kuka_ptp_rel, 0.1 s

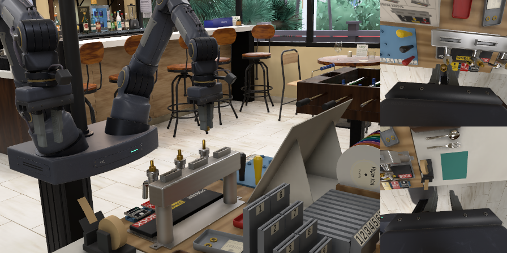R joints 1 15 -22 86 -14 73 -19, 430 -412 311, 0 0 -100, 0 -100 0, 30. L joints -22 35 -1 91 -20 63 32, 478 82 237, 0 0 -100, 0 -100 0, 16. Torso joints 573. Base. Camera 1292 -952 579, -63 74 -25, 77 64 -4

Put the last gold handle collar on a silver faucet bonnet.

L: PTP_REL {A1 -0.29, A2 0.78, A3 -0.01, A4 0.02, A5 -0.08, A6 -0.67, A7 0.55}
L: GRIP(0.0)
